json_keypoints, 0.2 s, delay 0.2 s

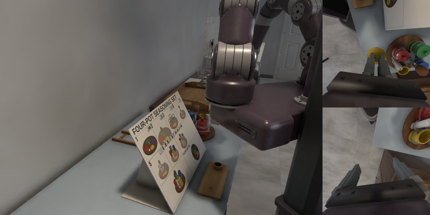R 449 -263 201, 0 0 -100, 43 90 0, 94. L 332 -37 167, -1 1 -100, 93 37 0, 15. Base. Camera -434 629 582, 84 -39 -37, -42 -91 1
{"right": {"points": [449.2, -263.7, 320.6, 424.5, -314.5, 200.4, 473.6, -211.9, 200.8]}, "left": {"points": [332.4, -38.0, 287.2, 347.7, -30.9, 167.1, 315.6, -43.8, 167.2]}, "base": [0.0, 0.0, 0.000]}

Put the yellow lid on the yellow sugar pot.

{"right": {"points": [448.8, -263.8, 320.6, 424.1, -314.9, 200.5, 473.4, -212.1, 200.8]}, "left": {"points": [416.5, -76.9, 323.4, 429.6, -69.0, 203.4, 402.5, -83.0, 203.4]}}
